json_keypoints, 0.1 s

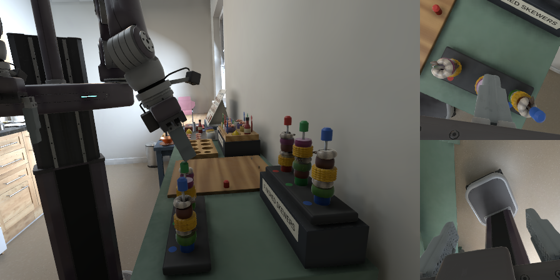R 309 -115 230, 0 0 -100, -26 -97 0, 94. L 512 196 183, 10 38 -92, 97 -26 0, 0. Base. Camera 921 -23 317, -81 55 -23, 57 82 -4
{"right": {"points": [309.5, -114.6, 350.5, 324.1, -59.5, 230.5, 294.8, -169.6, 230.4]}, "left": {"points": [499.9, 149.5, 293.4, 521.5, 193.1, 183.2, 502.2, 198.3, 183.3]}, "base": [0.0, 0.0, 0.000]}

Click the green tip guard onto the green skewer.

{"right": {"points": [309.5, -114.3, 350.4, 324.1, -59.3, 230.4, 294.7, -169.5, 230.5]}, "left": {"points": [499.7, 149.5, 283.6, 521.4, 193.0, 173.5, 501.9, 198.2, 173.5]}, "base": [0.1, -0.1, 0.000]}
